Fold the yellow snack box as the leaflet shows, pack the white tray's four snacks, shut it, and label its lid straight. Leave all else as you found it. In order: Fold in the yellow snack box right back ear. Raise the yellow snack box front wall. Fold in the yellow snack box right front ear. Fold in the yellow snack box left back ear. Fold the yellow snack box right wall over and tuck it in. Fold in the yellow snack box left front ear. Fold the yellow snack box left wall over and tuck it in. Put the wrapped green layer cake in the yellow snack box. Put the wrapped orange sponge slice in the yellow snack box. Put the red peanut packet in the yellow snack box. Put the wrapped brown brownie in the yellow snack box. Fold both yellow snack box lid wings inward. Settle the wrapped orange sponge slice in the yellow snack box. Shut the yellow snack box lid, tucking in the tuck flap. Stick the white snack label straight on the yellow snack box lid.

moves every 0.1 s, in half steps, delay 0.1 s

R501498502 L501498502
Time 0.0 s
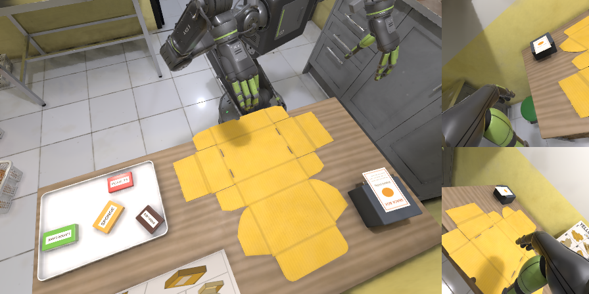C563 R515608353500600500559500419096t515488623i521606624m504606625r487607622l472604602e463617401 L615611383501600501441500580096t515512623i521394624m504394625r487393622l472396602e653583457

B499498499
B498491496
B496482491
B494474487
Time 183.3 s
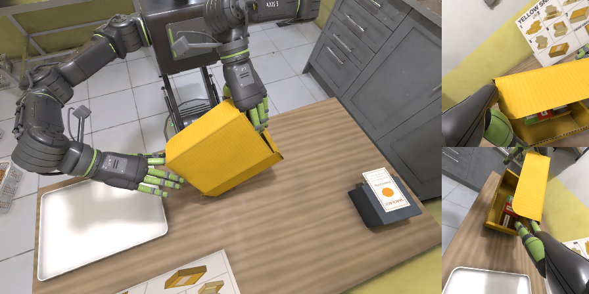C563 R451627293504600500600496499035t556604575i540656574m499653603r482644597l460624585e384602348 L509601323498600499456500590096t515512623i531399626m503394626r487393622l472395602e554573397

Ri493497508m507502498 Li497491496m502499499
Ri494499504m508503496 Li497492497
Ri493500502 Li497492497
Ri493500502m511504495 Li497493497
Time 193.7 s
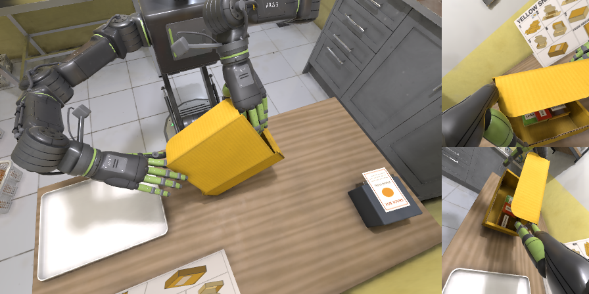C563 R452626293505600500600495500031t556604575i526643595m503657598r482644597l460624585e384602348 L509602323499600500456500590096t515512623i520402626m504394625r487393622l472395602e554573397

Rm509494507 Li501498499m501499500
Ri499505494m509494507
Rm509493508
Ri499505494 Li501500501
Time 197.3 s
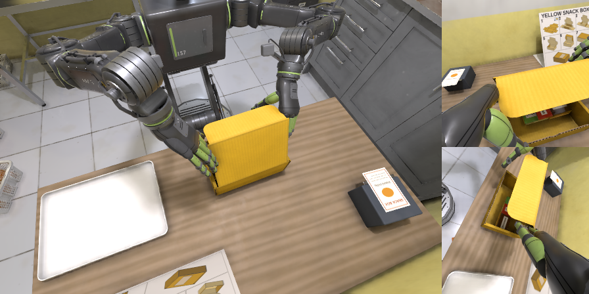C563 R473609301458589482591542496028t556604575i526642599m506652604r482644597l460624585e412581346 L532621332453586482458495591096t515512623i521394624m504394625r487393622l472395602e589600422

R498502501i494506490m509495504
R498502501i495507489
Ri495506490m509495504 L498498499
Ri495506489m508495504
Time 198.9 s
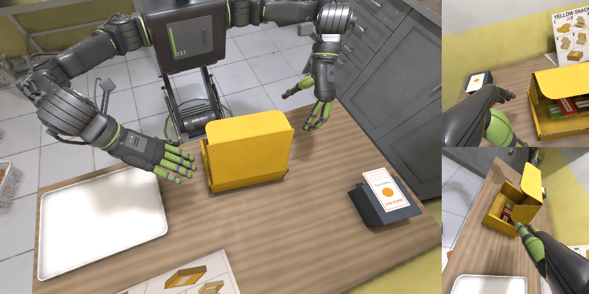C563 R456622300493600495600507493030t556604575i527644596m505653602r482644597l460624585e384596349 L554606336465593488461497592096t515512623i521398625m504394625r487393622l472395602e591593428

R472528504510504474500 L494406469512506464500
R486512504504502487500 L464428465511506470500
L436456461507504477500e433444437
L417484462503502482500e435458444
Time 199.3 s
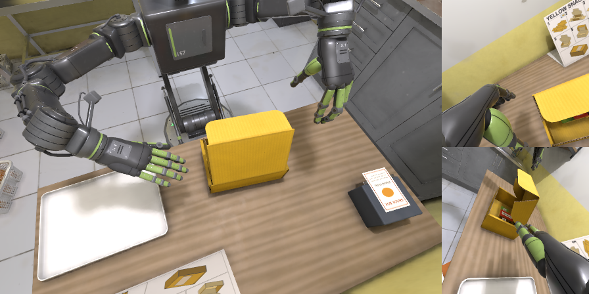C563 R453626300505600499599495491030t556604575i527644597m504654602r482644597l460624585e377602352 L550591329485599496464498593096t515512623i521398625m504394625r487393622l472395602e581582416

L406496463502502486500e433470444
L401500462503502488500e426478444
L400500463503502490500e420480444
L402500464503502490500e416482451
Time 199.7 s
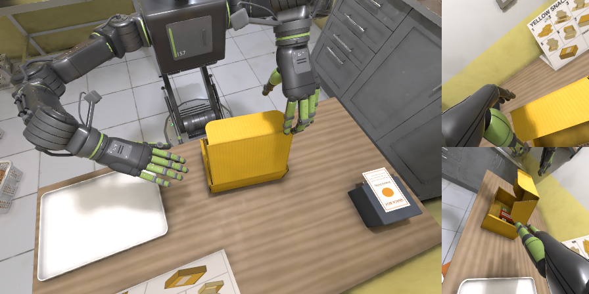C563 R453626300505600499599495491030t556604575i527644597m504654602r482644597l460624585e377602352 L529591321495600499465499594096t515512623i521398625m504394625r487393622l472395602e565574404

L423498472501502490500
L462498487
hold
L505500504499500502500
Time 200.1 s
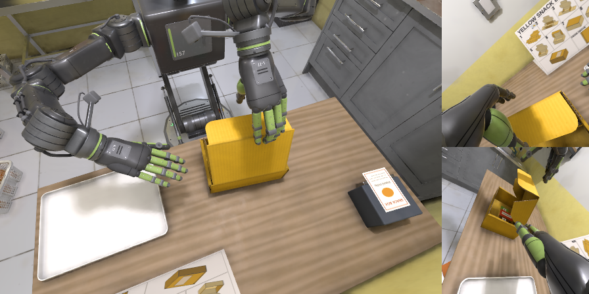C563 R453626300505600499599495491030t556604575i527644597m504654602r482644597l460624585e377602351 L516591316501600500466500594096t515512623i521398625m504394625r487393622l472395602e551571397

hold
hold
hold
L498496506
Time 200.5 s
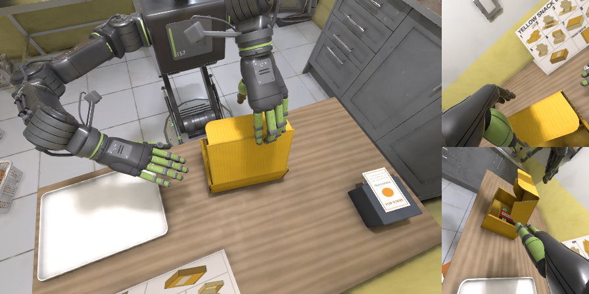C563 R453626300505600499599495491030t556604575i527644597m504654602r482644597l460624585e377602351 L516591316500600500466500594096t515512623i521398625m504394625r487393622l472395602e551571396

L500494506
hold
hold
hold
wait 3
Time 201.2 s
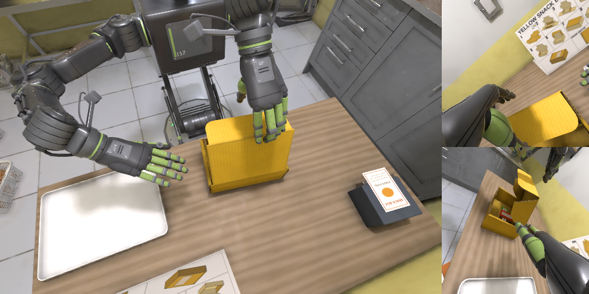C563 R453626300505600499599495491030t556604575i527644597m504654602r482644597l460624585e377602351 L516591316500600500466500594096t515512623i521398625m504394625r487393622l472395602e551571397

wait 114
L502502501500504500500t500492501i500502500m500505500r500505500l500503502
L501506498500506500500t500485501i500510500m500513500r500512500l501509505
L501506496500508500500t500491501m500513500r500512500
L503506497500508500500t499494500i501507499m500505500r500510500l501508504
L502506499500508500500t499497500i501501499m500504500l500503501
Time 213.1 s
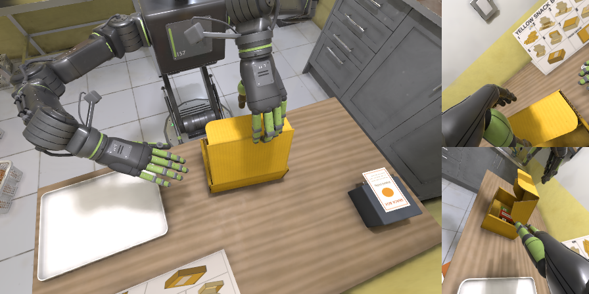C563 R453626300505600499599495491030t556604575i527644597m504654602r482644597l460624585e377602351 L516592315500600500470500595079t516500624i520407626m504405625r487404622l472403606e552572396

L501506498500508500500t500495500i500499500m500501500l500503501
L501504496499508502500t501488500i500503500m500504500
L503506497499508502500t500499500i500501500m500502500
L502506499500508500500
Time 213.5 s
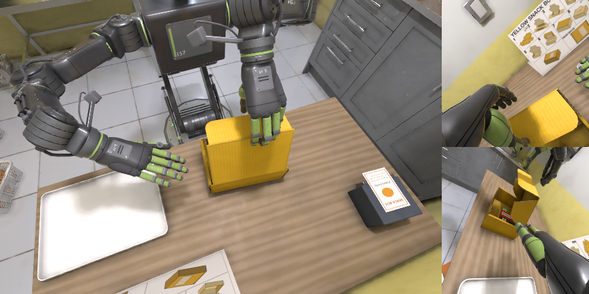C563 R453626300505600499599495491030t556604575i527644597m504654602r482644597l460624585e377602351 L516594314500600500477500597068t515492624i521410626m504409625r487408622l473410609e553574396

L501508498498508499500
L500516500t500503500
L501524504
L502530509
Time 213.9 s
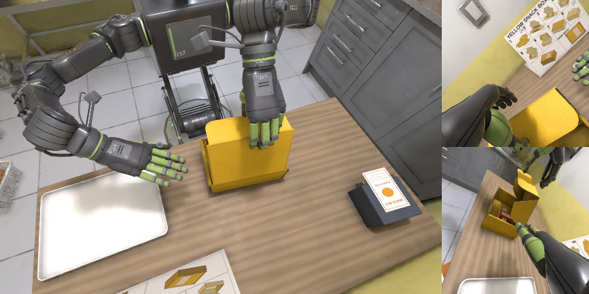C563 R453626300505600499599495491030t556604575i527644597m504654602r482644597l460624585e377602351 L516597313500600500481500598073t515497624i521410625m504409625r487408622l473411609e555577395

L500530515
L498530522
L497532524
L498532522t500499500
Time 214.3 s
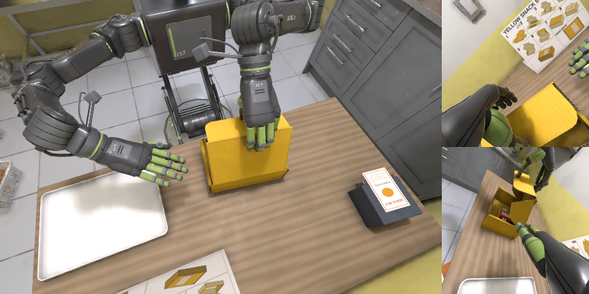C563 R453626300505600499599495491030t556604575i527644597m504654602r482644597l460624585e377602351 L516603315500600500481500598074t515498624i521410625m504409625r487408622l473411609e559579396

L498534520e517508507
L497534518
L498534516
L499534510
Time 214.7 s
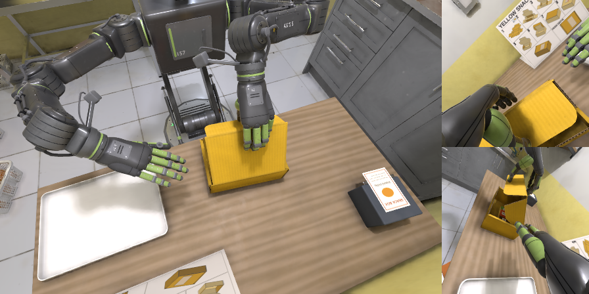C563 R453626300505600499599495491030t556604575i527644597m504654602r482644597l460624585e377602351 L515612320500600500481500598073t515497624i521410625m504409625r487409622l473411609e564583398

L502530501
L504530493
L505528489
L504528495
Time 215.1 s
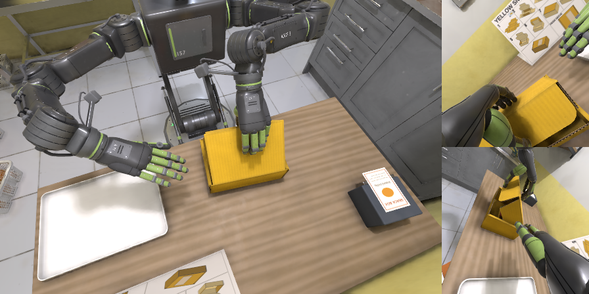C563 R453626301505600499599495491030t556604575i527644597m504654602r482644597l460624585e377602351 L515618320500600500481500598074t515498624i521409625m504409625r487409622l473411609e565585397

L502528501t499497501
L501518502
L501510502m500501501
Lt500494500i500502500r500506500l499502500
